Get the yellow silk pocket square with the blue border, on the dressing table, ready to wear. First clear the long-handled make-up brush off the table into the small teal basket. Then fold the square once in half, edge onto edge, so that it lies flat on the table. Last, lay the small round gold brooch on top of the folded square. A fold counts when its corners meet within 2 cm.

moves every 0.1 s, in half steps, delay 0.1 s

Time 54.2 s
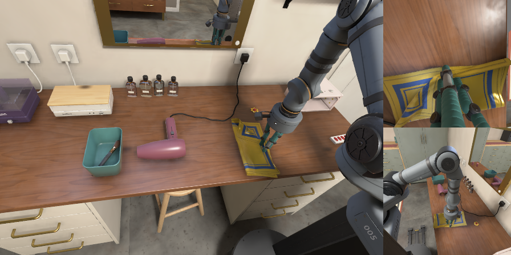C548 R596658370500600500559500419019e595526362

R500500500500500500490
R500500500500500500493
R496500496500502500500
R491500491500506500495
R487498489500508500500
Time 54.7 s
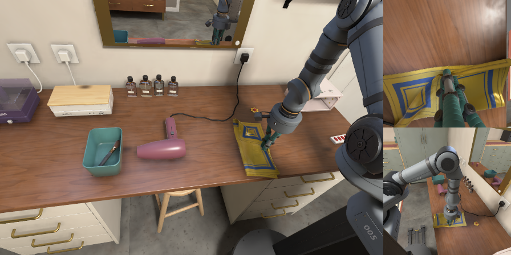C548 R595658370500600500558500419005e595526361

R487498489500506500500
R487500489500506500500
R489500490500506500500
R489498490500506500500
R490498493500506500500
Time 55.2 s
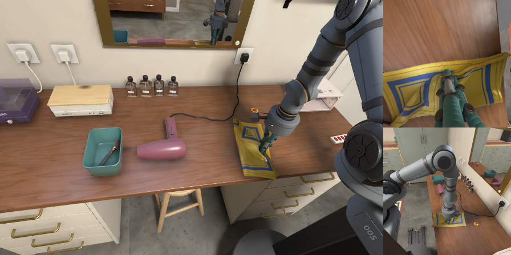C548 R592658367500600500553500415004e592526358

hold
hold
hold
R497502501501500494500
R502502501504500488500
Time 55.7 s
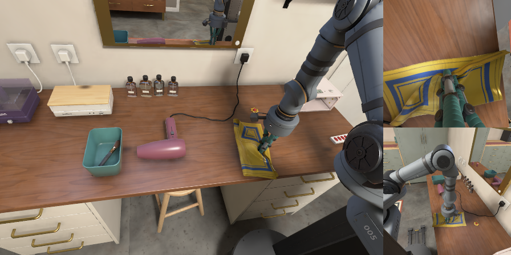C548 R591658366500600500551500414004e591526357

R505498498505500485500
R506498501506500483500
R509500504508500479500
R506502505507502481500
R502504501505502489500
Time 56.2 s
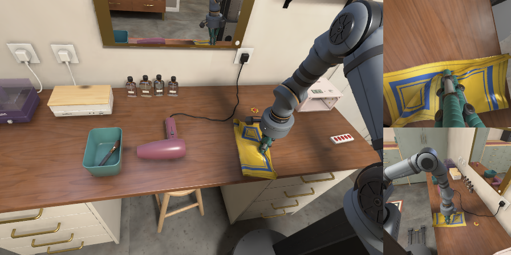C548 R593658367514599505551497414004e583531340

R502506501
hold
hold
hold
R505502512498498499540
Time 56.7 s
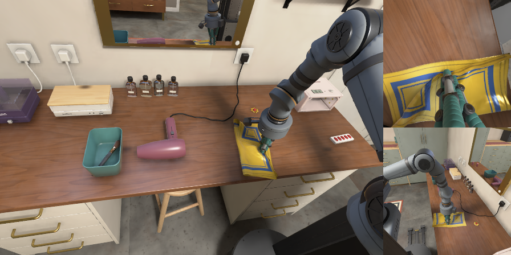C548 R593658367517598507550497414004e581532337

R510500521496498500540
R512500521496500500540
R510500516498500499540
R507500512498500499540
R507502512498500499540
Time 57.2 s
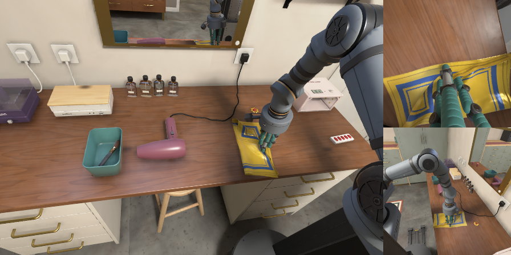C548 R595657371517598504551494414030e582532341

R508504515500500500540
R508504515500500500540
R507506512500500500540
R507506512500500500540
R507506512500500500540
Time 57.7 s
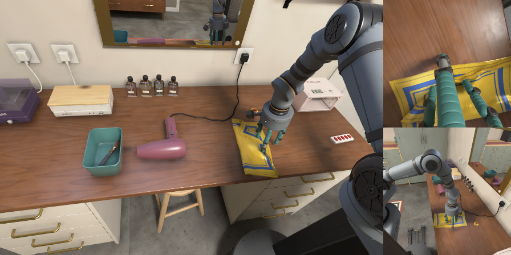C548 R597658375517598503550493414076e584532345

R508506515500500500540
R508506515500500500537
R509506513
R509506513
R509506513
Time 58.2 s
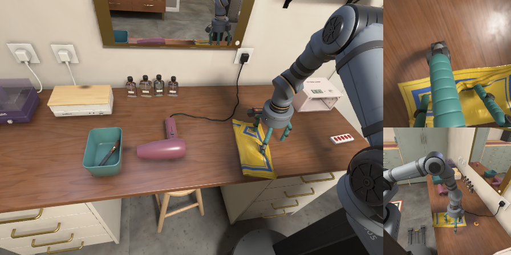C548 R599659378517598502550493414121e585534348

R506506510
R505506509
hold
hold
hold
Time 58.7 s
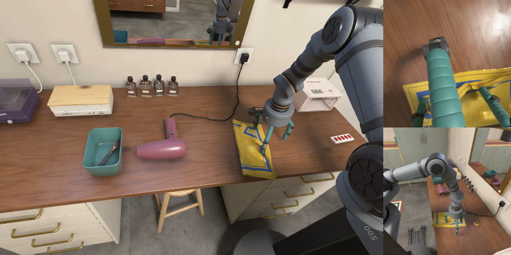C548 R600660380517599501550493414128e587535351

R501494503
R501484503
R501476503
R500476500
R500484500
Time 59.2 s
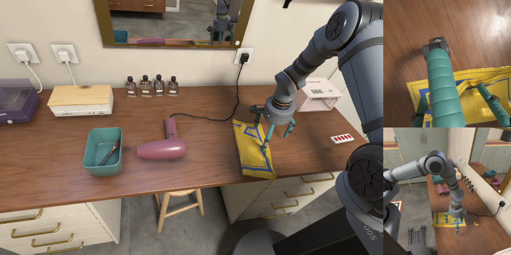C548 R601656381517599502551493414128e587533349

hold
hold
hold
R498484499503504504460
R495468493506508510500
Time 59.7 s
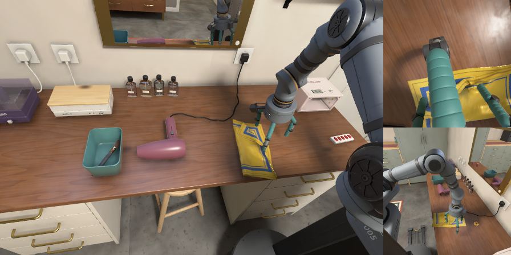C548 R600655380517599503550494414128e587531349

R483472476508510515500
R471484463510510516500
R469494460510510516500
R471498463508510515500
R478500467507510512500e505486485
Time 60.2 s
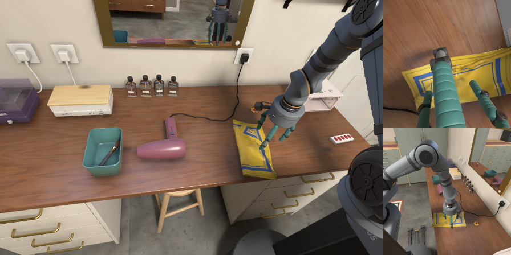C548 R594649373504599511542508409093e589522342

R482500469506510510500
R480500468506508510500e501512436
R478498469505506512500
R478506471505506509500
R480514472502504505500
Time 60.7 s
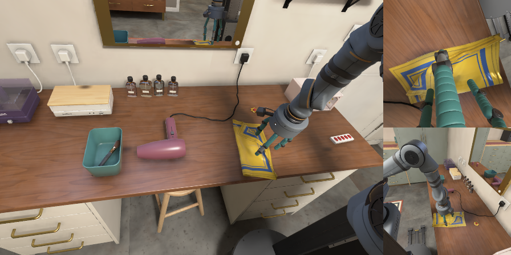C548 R589649364495598517533518407088e590522330

R486520479
R494522490
R498514499
hold
R500500500
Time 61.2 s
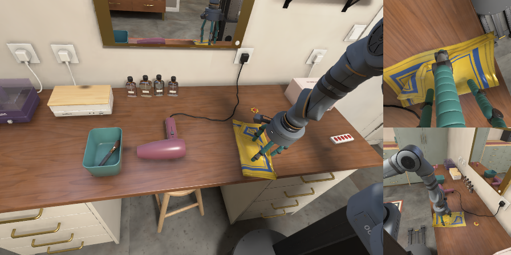C548 R586653361494598517532518407088e589527324

hold
R500502500
R501512503
R501524503
R500524500
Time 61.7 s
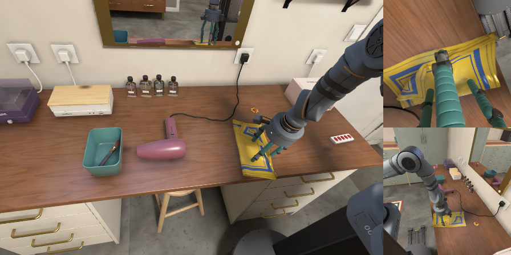C548 R586655361494598517532518407088e589528324

R500518500
hold
R500506500
hold
hold
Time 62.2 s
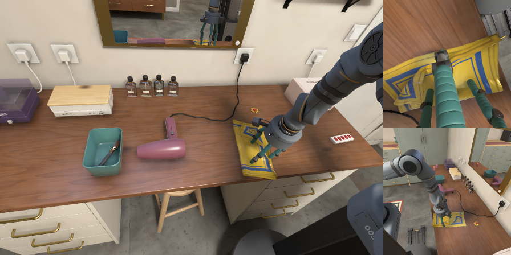C548 R586658361493598517532518407088e589531325

R492508503503500499520
R484512505
R484512505
R489512504
hold
